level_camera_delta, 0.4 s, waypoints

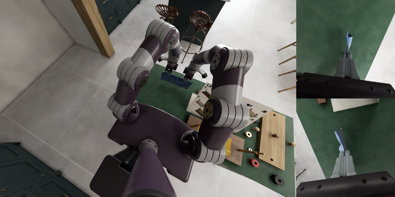R 294 671 417, 0 100 0, -45 -1 -89, 2. L 165 671 479, 1 100 1, 44 -1 90, 2. Base. Camera 855, 0 93 36, 100 0 0

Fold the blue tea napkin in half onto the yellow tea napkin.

R476492455499500500498 L477493456499500501498 B500500500
